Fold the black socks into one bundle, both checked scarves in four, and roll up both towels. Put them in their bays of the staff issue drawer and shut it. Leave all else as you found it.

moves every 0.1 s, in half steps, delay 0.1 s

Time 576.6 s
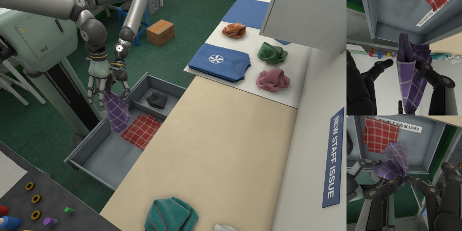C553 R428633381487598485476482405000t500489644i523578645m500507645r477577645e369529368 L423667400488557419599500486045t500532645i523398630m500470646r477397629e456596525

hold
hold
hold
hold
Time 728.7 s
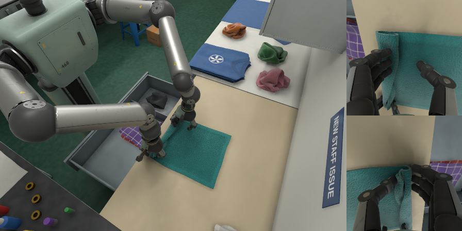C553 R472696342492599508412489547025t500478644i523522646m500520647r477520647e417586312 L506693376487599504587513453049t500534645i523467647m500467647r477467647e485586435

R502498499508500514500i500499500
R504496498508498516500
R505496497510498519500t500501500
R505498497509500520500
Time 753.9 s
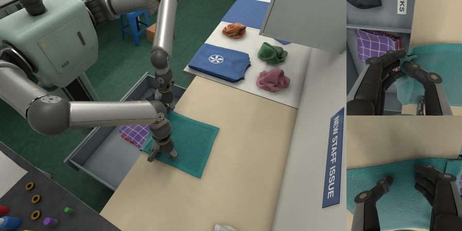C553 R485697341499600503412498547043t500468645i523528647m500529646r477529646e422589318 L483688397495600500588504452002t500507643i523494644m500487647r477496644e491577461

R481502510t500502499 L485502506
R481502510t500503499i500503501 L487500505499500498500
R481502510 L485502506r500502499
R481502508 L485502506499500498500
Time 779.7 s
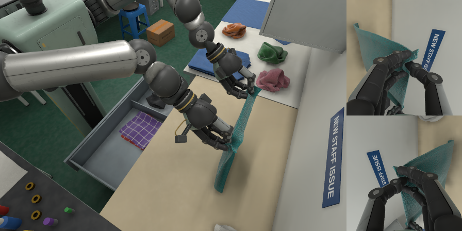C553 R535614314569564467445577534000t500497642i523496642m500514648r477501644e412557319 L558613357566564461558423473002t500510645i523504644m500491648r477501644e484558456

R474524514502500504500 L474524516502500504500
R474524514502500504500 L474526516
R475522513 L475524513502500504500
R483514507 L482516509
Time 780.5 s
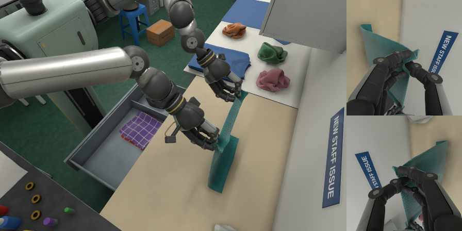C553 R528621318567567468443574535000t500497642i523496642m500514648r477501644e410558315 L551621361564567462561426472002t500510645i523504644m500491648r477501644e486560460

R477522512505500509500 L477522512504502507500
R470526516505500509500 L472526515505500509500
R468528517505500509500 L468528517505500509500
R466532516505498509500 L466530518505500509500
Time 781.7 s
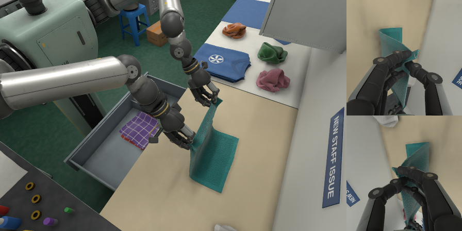C553 R510641328554581476430559541000t500497642i523496641m500514648r477500644e408562310 L532641371550581468573441465002t500510645i523504644m500490648r477501644e488563465

R468530517506498511500 L468532517505500509500
R466532518506500511500 L466532518505500509500
R468532517506500511500 L468530517506502511500
R470530516506500511500 L468530517507502512500
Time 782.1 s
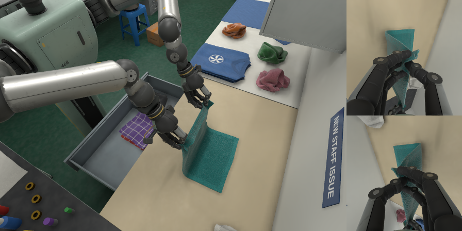C553 R503649331547586480426551543000t500497642i523496641m500514648r477500644e408564309 L525649374544585471577448462002t500510645i523504644m500490648r477501644e489566466

R468532517506500511500 L468532517507500512500
R470532516506498511500 L470532516506500511500
R470534516506498511500 L468532517506500511500
R470532516506500511500 L468532517506500511500
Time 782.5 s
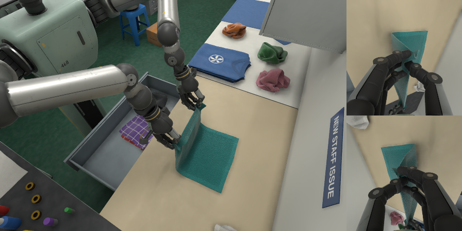C553 R496656335540590484422543544000t500498642i523496641m500514648r477500644e408566308 L519656378536590475580457459002t500510645i523504644m500490648r477501644e490568466

R468532517507500512500 L470532516506500511500
R468532517508500511500 L470532516507502512500
R471530513507500510500 L472530515507502512500
R471530513506500511500 L470528516506500511500e502508495
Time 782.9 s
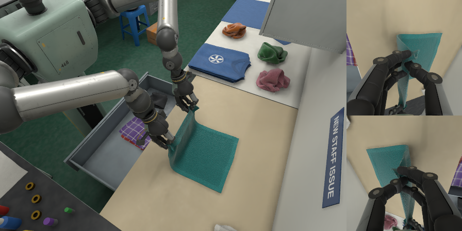C553 R490664339532594488418534546000t500498642i523496641m500514648r477500643e409570307 L512664381528594479584466457002t500510645i523504644m500490648r477501644e491571466

R469528514506498511500 L470528516506500511500
R472526515506498511500 L472526515506500511500
R472526515507500512500e510510506 L472526515506500511500
R474524514507500512500 L474522514506502511500
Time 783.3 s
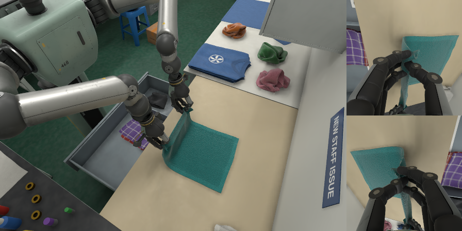C553 R483670342525597493415525547000t500499641i523496641m500515648r477499643e409573306 L506670385520597484586474456002t500509645i523504644m500490648r477501644e491574466

R475520513506500511500t500513492 L474520514507502512500
R474518514506500511500r500495498 L474518514507500512500
R474518514507498512500t500510494i500499500 L475518513507500512500
R475516513507498512500m500481492 L475516513507500512500
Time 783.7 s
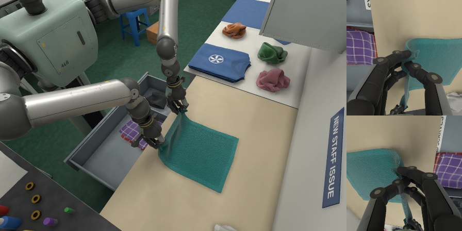C553 R478675345516599497413516548000t500503639i523496641m500514648r477498643e410575307 L500675388511599488587484454002t500509645i523504644m500490648r477501644e492576465

R475518513507500512500 L475516513507500512500
R475516513507500512500i500499500r500495498 L475516513507502512500
R475516513507500512500m500480492 L475516513507502512500
R477514512507500512500 L477514512507500512500
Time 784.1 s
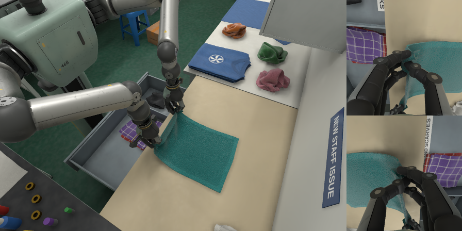C553 R472680348507600502412505547000t500504639i523495641m500514649r477498643e411578307 L495679390502600493588495453002t500509645i523504644m500489648r477501644e492579464

R477514512507500512500 L476512510507500512500
R477512512507498512500t500511494i500499500 L477512512506500511500
R477512512507498512500 L477510512507500512500m500514494
R478510510506500511500 L479508511507500512500
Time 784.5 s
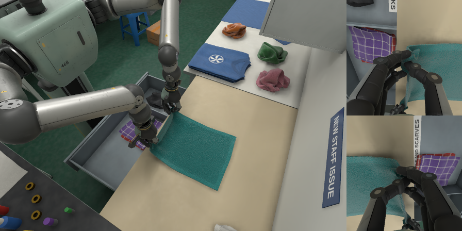C553 R468683350497600507412494547000t500504639i523495641m500514649r477497643e412580308 L490683393493600498588505453002t500509644i523504645m500489649r477501644e492581463

R480508509506500511500m500479491 L481508510506502511500
R488504507504500507500i500499499r500495497 L488504507504502507500
R495500503 L495500503
hold
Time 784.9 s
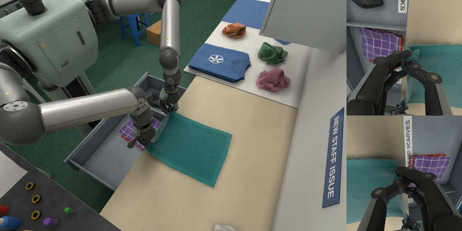C553 R464685352490599511412486546000t500504639i523494641m500515649r477497643e413582308 L487685395486599502587514452002t500509644i523504645m500489649r477501644e493583462

Rr500495498
hold
hold
Rt500511493
R499500498 L500500500
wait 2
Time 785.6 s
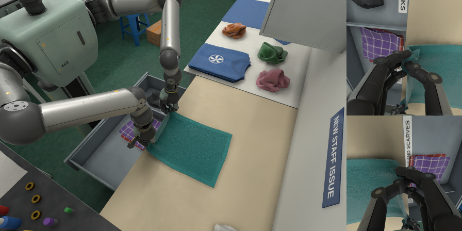C553 R464685352490599511412486546000t500504639i523493641m500515649r477497643e413582308 L487685395485599502587514452002t500509644i523504645m500489649r477501644e492583461

hold
R500500500505500509500 L500498500505500509500
R502502499507500517500 L504498498510500515500
R505504497509498520500 L507502496512500518500
R506504494509498520500 L507502496512500518500e490504447
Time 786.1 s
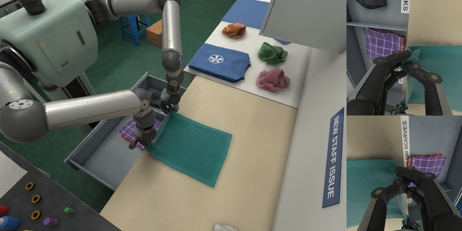C553 R464685352484598514413479546000t500504639i523493641m500515649r477497644e416583310 L487685395480598506586520453002t500509644i523504645m500489649r477501644e492583458

R504504495509500520500 L505502497512500518500e485498438
R504504498508500519500 L505502497511500517500e481496435
R504504498507500517500e533508546 L505502497509500513500
R505506497505500513500 L507504496508500511500
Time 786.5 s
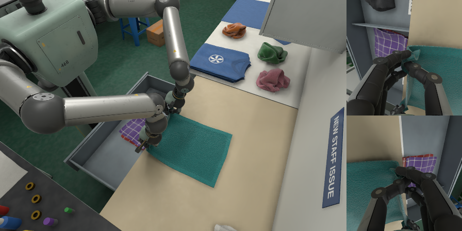C553 R466686351469593520417464543000t500504639i523493641m500514649r477497644e422586318 L489686394466593515582536455002t500509644i523504645m500489649r477501644e489583446

R507506496506500511500e528506544 L508506498506500511500
R504508495506500511500e527508551 L507506496506500511500
R505508493507500512500 L505508497506500511500
R504510495507500512500 L505508497506500511500e471520441
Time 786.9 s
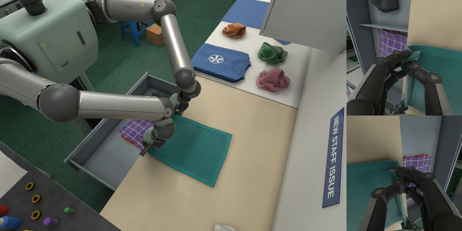C553 R468688350461589524421454541000t500504639i523493641m500514649r477497644e428586327 L491687393458589519578546457002t500508644i523504645m500489649r477501644e486586437

R504512495506500511500 L508510498506500511500e463522436
R505508497505500509500 L509508495505500509500e463528436
R504502498 L503504496503500505500e475524457
R498500501 Le489512483
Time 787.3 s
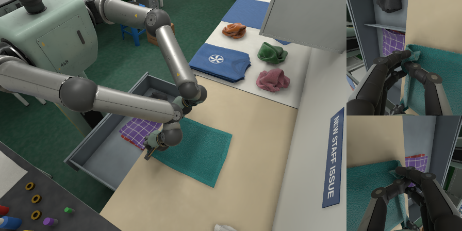C553 R470689349454584528425446539000t500504639i523493641m500514649r477497644e434592339 L493689392451584523574554459002t500508644i523504645m500489649r477501644e480590425

hold
hold
hold
hold
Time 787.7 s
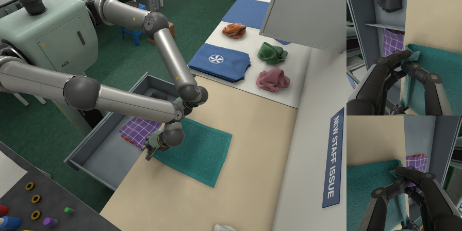C553 R470690349453584528425446538000t500504639i523493641m500514649r477497644e434593341 L493689391451584523573554459002t500508644i523504645m500489649r477501644e479591424

R494500501
R492500502 L496498505
hold
hold
hold
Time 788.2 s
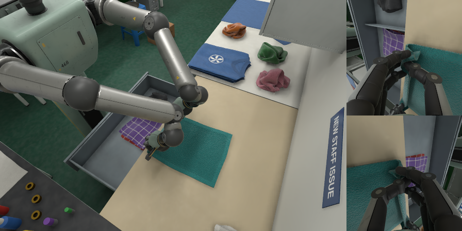C553 R470690349453584528425446539000t500504639i523493641m500514649r477497644e434593340 L493689392451584523573554459002t500508644i523504645m500489649r477501644e480591424

R496502500 L496502502
R497504499 L498504501
R497504499 L498506501
R496504502 L498506501
L501504502
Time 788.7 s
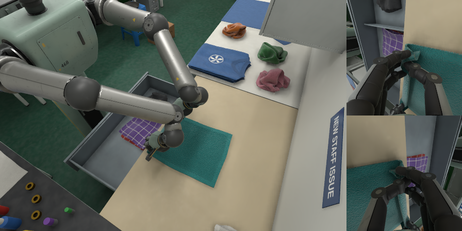C553 R470691349453584528425446538000t500504639i523493641m500514649r477497644e434594341 L493690391451584523573554459002t500508644i523504645m500489649r477501644e479592423

L501504502
R496498500
hold
hold
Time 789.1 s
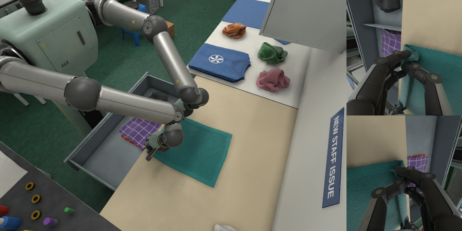C553 R470691349453584528425446538000t500504639i523493641m500514649r477497644e434594341 L494691391451584523573554459002t500508644i523504645m500489649r477501644e478593422

hold
hold
Re503518514
hold
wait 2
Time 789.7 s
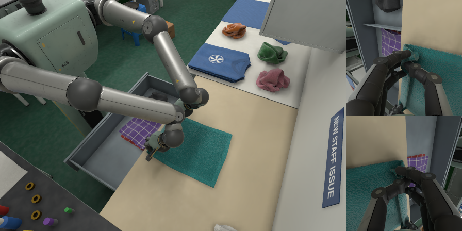C553 R470691349454584528425446539000t500504639i523493641m500514649r477497644e434596342 L494691391451584523573554459002t500508644i523504645m500489649r477501644e478593422

R497498499 L496500502499500498500
R499500498498500496500e498496496 L498500501498500496500
R500502500497500495500e498492488 L500500500497500495500
R499502498497500495500e496492488 L500500500497500495500
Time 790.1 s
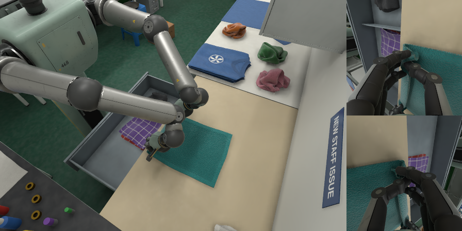C553 R471691349454585527425447539000t500504639i523493641m500514649r477497644e434595341 L494692391452585523574553459002t500508644i523504645m500489649r477501644e479593423

R501502497497500495500 L499502503497500495500
R501500497497500495500 L501502502497500495500
R502502499497500495500 L501500502497500495500
R501502497497500495500 L500500500497500495500
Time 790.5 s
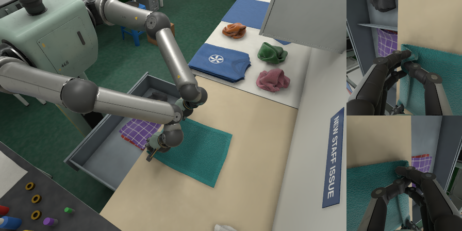C553 R472692348457587526423450540000t500504639i523493641m500514649r477496643e433593338 L495692390455587521576549458002t500508644i523504645m500489649r477501644e481592426

R499502498 L500502500497500495500
R499502498498502496500 L500502500
R501504497 L502502499498500496500
R501504497498500496500 L502502499
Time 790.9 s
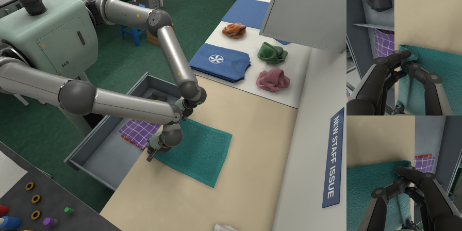C553 R473693348460588524421453541000t500504639i523493641m500514649r477496643e432593336 L496693390458589520577546457002t500508644i523504645m500489649r477501644e482591429

R500504500498500496500m500479491 L500502500498500496500
R501502497498500496500 L500502500
R501502497498500496500 L501502502498500496500
R499502498498500496500 L500502500
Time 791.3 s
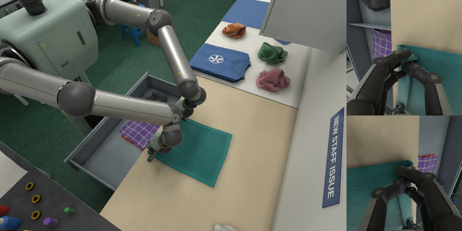C553 R474694347462589523421455541000t500504639i523493641m500514649r477496643e432593335 L497694389460590519578544456002t500508644i523503645m500489649r477501644e483591429

R497502499 L500500500
hold
hold
L497500504
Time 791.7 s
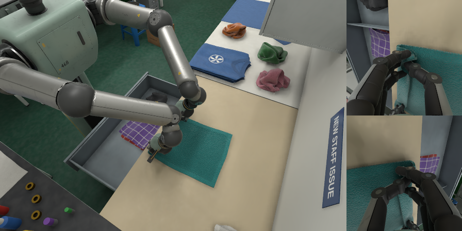C553 R474695347463590523420457541000t500504639i523493641m500514649r477496643e432593334 L497694389461590518579543456002t500508644i523503645m500489649r477501644e483591429

Rt500509495i500501501m500480492r500497498 Lt500487493i500504498m500513494r500503499
R497500499499500503500t500504498i500503503m500483494r500499500 L501500502503500501500t500490495i500502499m500511495r500501500
R499500498502500504500t500503499i500504503m500484494r500501500 L502498499t500491496i500501499r500500501
R502500499500500500500t500499500i500506503m500488495r500503501 L502498499500500500500t500494497i500498500m500509496r500498500
R500500500497500495500t500495503i500508503m500491497r500506502 L503498501496500497500t500498500i500493501m500506498r500495501
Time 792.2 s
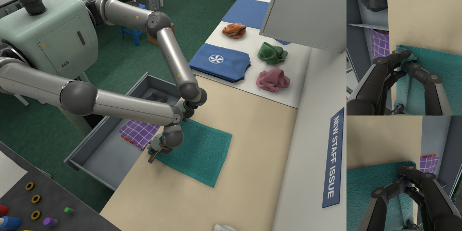C553 R475695346462589523420455541000t500503641i523496643m500512649r477498644e433594337 L498694389461590519579544456002t500508644i523503645m500489648r477499645e482592427

R500498500496500493500t500487504i500512503m500497497r500511502 L503498501496500493500t500504501i500487502m500500498r500490501
R499498498496500493500t500490504i500508503m500494498r500507502 L500498500496500493500t500502501i500491502m500504498r500493502
R500498500497500495500t500487504i500511503m500498498r500509502 L499498498497500495500t500505501i500488501m500501498r500492501
R502498499497502495500i500507502m500496498 L501498497497500495500t500503500i500493500m500502498r500497500
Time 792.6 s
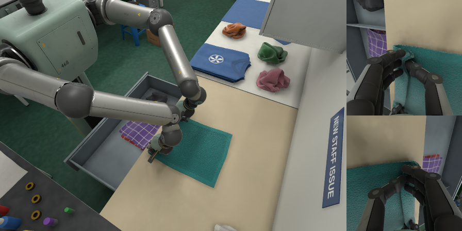C553 R476695346466592521419460542000t500494644i523505646m500510647r477506646e431593334 L499694388464592517580540455005t500511645i523492647m500488647r477491646e483591430

R501498497497502495500t500492501i500510501m500501498r500507501 L502498499497500495500t500506500i500491500m500498499r500495500
R499498498497500495500t500499500i500502500m500501500r500501500 L502500499497500495500t500503500i500499500m500500499r500499500
R499498498496500493500t500497499i500502499m500505500r500503499 L501498502496498493500t500504500i500498500m500496500r500496500
R502498499494500489500t500499500i500499500m500503501r500501500 L501498502494498489500t500501500i500501500r500498500
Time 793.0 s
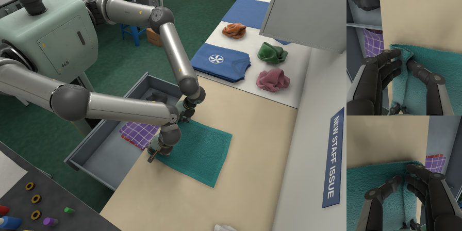C553 R477695345470593519417464543005t500487645i523513647m500509646r477511647e430592331 L500695388468593515582535455010t500515645i523485647m500488646r477487646e484590432

R502498499494500489500t500496500i500503500m500506501r500504500 L502498499493500488500t500502500i500498500m500496501r500497500
R502496499494500489500t500498500i500501500m500502501r500501500 L502496499494500489500i500499500
R502496499494500489500t500496500i500504500m500505500r500504500 L502496499495500491500t500503500i500497500m500497500r500497500
R502498499494500489500t500499500i500501500m500501500r500501500 L502498499495500491500t500501500i500499500m500499500r500499500
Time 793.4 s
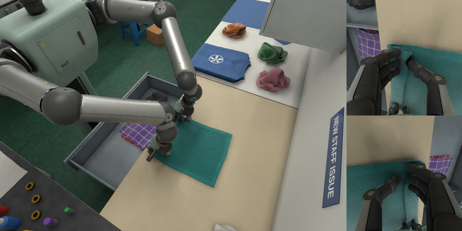C553 R478695345477596515415473545011t500485645i523514647m500514647r477514647e427589326 L501694387475596511585527454015t500517645i523484647m500484647r477485646e487588438

R502498499495500491500t500496500i500504500m500504500r500504500 L502498499495500491500t500503500i500497500m500497500r500497500
R504496498495500491500t500499500i500501500m500501500r500501500 L502498499495500491500t500501500i500499500m500499500r500499500
R504496498495500491500t500496500i500504500m500504500r500504500 L502498499495500491500t500504500i500497500m500497500r500497500
R502498499496502493500t500496500i500504500m500504500 L502496499496500493500t500503500
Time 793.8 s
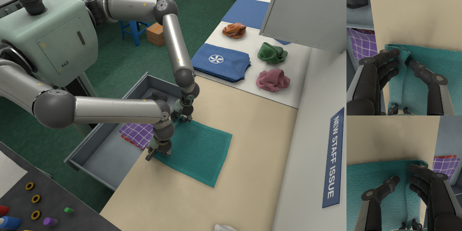C553 R479695344483598512413480545017t500482645i523517647m500516647r477517647e425588322 L502694387481598507586520453020t500519645i523482647m500482647r477482647e488587442

R499492498497500495500 L499490498497500495500r500498500
R497484499497500495500t500499500i500501500m500501500r500500499 L500486500497500495500
R498480501497500495500t500499500i500501500m500501500r500501500 L498482501497500495500m500499500r500499500
R498482501497500495500 L496482502497500495500
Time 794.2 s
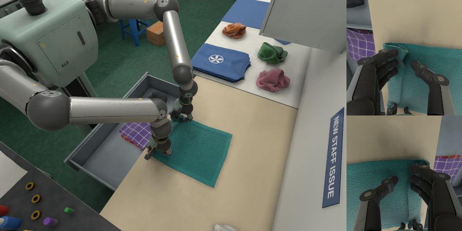C553 R479693344488599509413485546023t500479645i523520647m500520647r477519646e423586320 L503692386486599505587515453024t500522645i523480647m500480647r477480647e489585445

R498482501498500496500 L498482501497500495500
R500482500498500496500t500499500m500501500 L500482500498500496500i500499500r500499500
R500482500497500495500 L500482500498500496500
R497482499497500495500 L498482501497500495500
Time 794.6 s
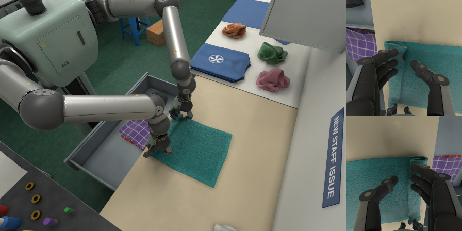C553 R480689344491599508412488546025t500478645i523520647m500521647r477520647e422583318 L503689386489599503587511452025t500522645i523479647m500479647r477479647e490582448

R497480499497500495500 L498480501497500495500
R498482501 L498482501498500496500
R498490501499500498500 L498490501
hold
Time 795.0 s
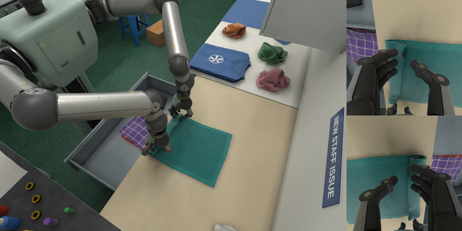C553 R480686344494600506412492547025t500478645i523520647m500521647r477520647e420581316 L503685386492600501588508452025t500522645i523479647m500479647r477479647e490580450

R498498501
R498498501
L496498502499500498500
hold
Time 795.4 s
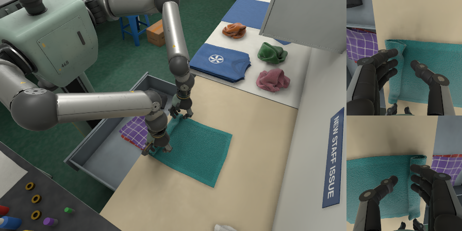C553 R480686344494600506412492547025t500478645i523520647m500521647r477520647e420580316 L503685386492600502588508452025t500522645i523479647m500479647r477479647e490579450

R498498501
R500500500
hold
hold
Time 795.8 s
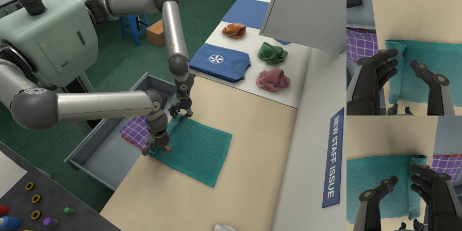C553 R480686344494600506412492547025t500478645i523520647m500521647r477520647e420580316 L503685386493600501588507452025t500522645i523479647m500479647r477479647e490579450

L498498501
hold
Rt500498500i500503500m500502500r500503500 Lt500503500i500498500m500498500r500498500
R496498502499500498500 L496498502
R495498503t500498500 L495498503i500498500m500497500r500498500
Rt500497500i500503500m500503500r500503500 L495498503499500498500t500503500i500497500m500497500r500497500
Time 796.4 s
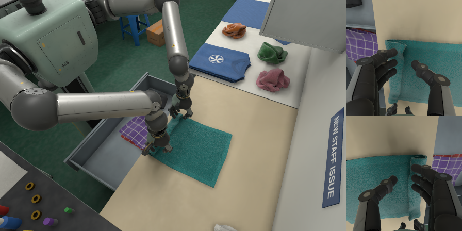C553 R480686344495600506412493547028t500476645i523523647m500522647r477523647e420580316 L503685386493600501588507452028t500524645i523477647m500478647r477478647e490579451

R495498503499500498500i500502500m500502500r500502500 L495498503
R495498503t500496500i500504500m500504500r500504500 L495498503499500498500t500504500i500496500m500496500r500496500
R494498501t500498500i500501500m500501500r500501500 L495498503t500502500i500498500m500498500r500498500
R494498501t500495500i500504500m500504500r500504500 L495498503t500504500i500496500m500496500r500496500
